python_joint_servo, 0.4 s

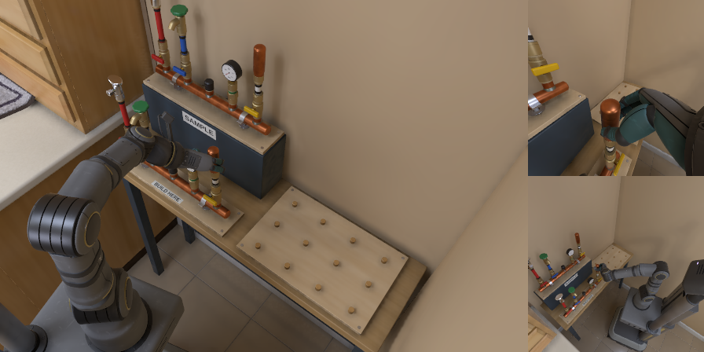R joints -28 -7 -14 127 116 -55 -19, 465 -46 241, 66 -3 -75, -8 -100 -3, 21, tips 15 22 104, 19 55 106, 5 56 104. Torso joints 571. Base. Camera -172 -410 1105, 58 21 -78, 38 -92 4
arm.servo_j([-0.491, -0.123, -0.248, 2.217, 2.020, -0.967, -0.339])
arm.gripper.move(0.021)
arm.move_thumb(0.015, 0.022, 0.104)
arm.move_index(0.019, 0.055, 0.106)
arm.move_middle(0.005, 0.056, 0.104)
torso.move(0.571)
base.move(0.000, 0.000, 0.000)

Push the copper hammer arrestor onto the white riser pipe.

arm.servo_j([-0.491, -0.123, -0.248, 2.206, 2.031, -0.975, -0.360])
arm.gripper.move(0.006)
arm.move_thumb(0.019, 0.065, 0.079)
arm.move_index(0.016, 0.023, 0.089)
arm.move_middle(0.004, 0.042, 0.098)
